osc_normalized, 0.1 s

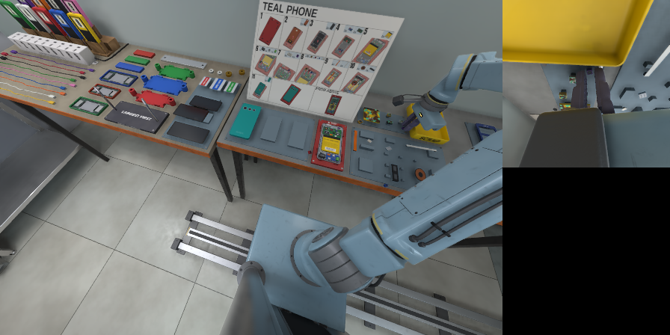R 571 -202 844, 0 0 -100, -96 -28 0, 12. Base. Camera 1 204 1310, 44 14 -89, 31 -95 0

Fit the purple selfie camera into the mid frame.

[0.000, -0.001, -0.010, 0.000, 0.000, 0.000, 0.67, 0.000, 0.000, 0.000]
